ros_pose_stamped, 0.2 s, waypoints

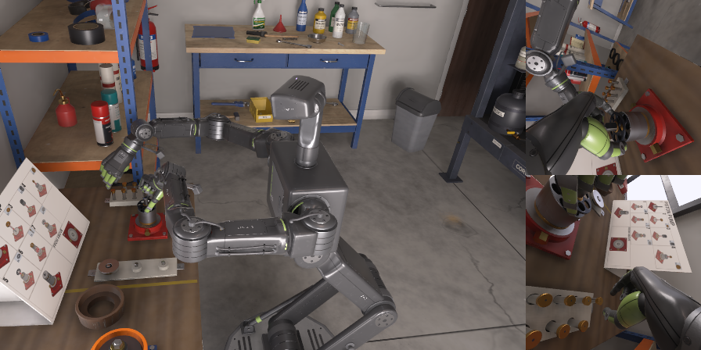R 625 -315 92, 38 -23 -89, 50 87 -1, 14, tips 15 26 124, 16 67 125, 6 44 75, -10 40 66, -22 39 60. L 496 -166 106, 51 1 -86, -4 100 -1, 37, tips 15 -12 124, 15 -81 125, 6 -45 62, -10 -43 56, -22 -42 51. Base. Camera 370 1039 992, -18 -82 -54, -98 17 6
right_pose: {position: {x: 0.6248, y: -0.3154, z: 0.0920}, orientation: {x: 0.251, y: 0.940, z: -0.063, w: 0.221}}
right_gripper: {position: 0.0139}
right_thumb: {thumb_x: 0.0150, thumb_y: 0.0265, thumb_z: 0.1241}
right_index: {index_x: 0.0155, index_y: 0.0672, index_z: 0.1250}
right_middle: {middle_x: 0.0062, middle_y: 0.0435, middle_z: 0.0746}
right_ring: {ring_x: -0.0098, ring_y: 0.0401, ring_z: 0.0658}
right_little: {little_x: -0.0216, little_y: 0.0387, little_z: 0.0600}
left_pose: {position: {x: 0.4963, y: -0.1657, z: 0.1063}, orientation: {x: -0.023, y: 0.965, z: -0.001, w: 0.263}}
left_gripper: {position: 0.0366}
left_thumb: {thumb_x: 0.0151, thumb_y: -0.0115, thumb_z: 0.1243}
left_index: {index_x: 0.0151, index_y: -0.0812, index_z: 0.1255}
left_middle: {middle_x: 0.0061, middle_y: -0.0451, middle_z: 0.0624}
left_ring: {ring_x: -0.0099, ring_y: -0.0426, ring_z: 0.0557}
left_little: {little_x: -0.0222, little_y: -0.0420, little_z: 0.0506}
base: {forward: 0.0000, left: 0.0000, turn_left: 0.000}

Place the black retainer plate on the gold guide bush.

right_pose: {position: {x: 0.6248, y: -0.3153, z: 0.0921}, orientation: {x: 0.251, y: 0.940, z: -0.063, w: 0.221}}
right_gripper: {position: 0.0143}
right_thumb: {thumb_x: 0.0151, thumb_y: 0.0261, thumb_z: 0.1246}
right_index: {index_x: 0.0154, index_y: 0.0676, index_z: 0.1250}
right_middle: {middle_x: 0.0061, middle_y: 0.0435, middle_z: 0.0746}
right_ring: {ring_x: -0.0099, ring_y: 0.0400, ring_z: 0.0663}
right_little: {little_x: -0.0213, little_y: 0.0386, little_z: 0.0596}
left_pose: {position: {x: 0.4960, y: -0.1655, z: 0.1052}, orientation: {x: -0.023, y: 0.965, z: 0.000, w: 0.262}}
left_gripper: {position: 0.0211}
left_thumb: {thumb_x: 0.0158, thumb_y: -0.0238, thumb_z: 0.1233}
left_index: {index_x: 0.0160, index_y: -0.0702, index_z: 0.1243}
left_middle: {middle_x: 0.0061, middle_y: -0.0446, middle_z: 0.0626}
left_ring: {ring_x: -0.0100, ring_y: -0.0427, ring_z: 0.0556}
left_little: {little_x: -0.0219, little_y: -0.0420, little_z: 0.0505}
